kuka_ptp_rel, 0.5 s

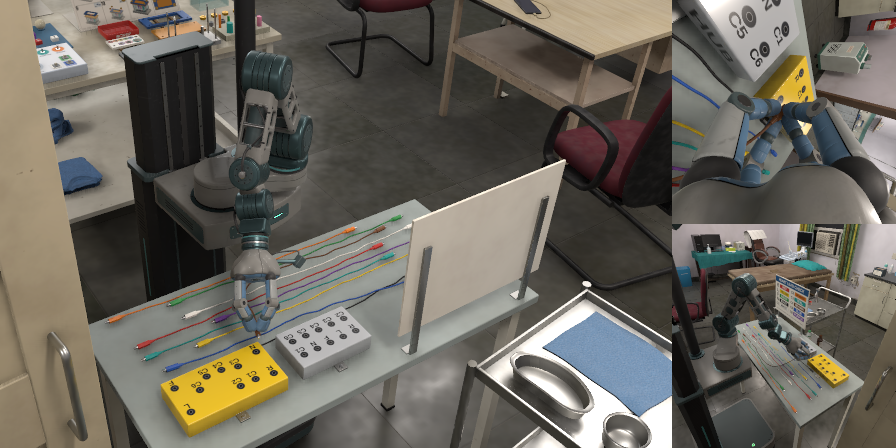R joints -63 118 24 132 -17 -23 25, 482 -187 83, 63 -43 -65, -2 -84 54, 8, tips 0 -19 157, 11 0 158, 0 8 157, -17 0 156. Torso joints 580. Base. Camera 1520 -892 1289, -60 53 -60, 63 77 5

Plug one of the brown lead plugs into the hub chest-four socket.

PTP_REL {A1 8.47, A2 -15.98, A3 -11.34, A4 -13.01, A5 7.27, A6 45.02, A7 12.66}
GRIP(0.0)
SET_thumb({thumb_x 0.0, thumb_y 5.5, thumb_z -2.9})
SET_index({index_x -7.7, index_y 0.0, index_z -5.2})
SET_middle({middle_x 0.0, middle_y -7.5, middle_z -5.2})
SET_ring({ring_x 8.2, ring_y -1.0, ring_z -4.5})
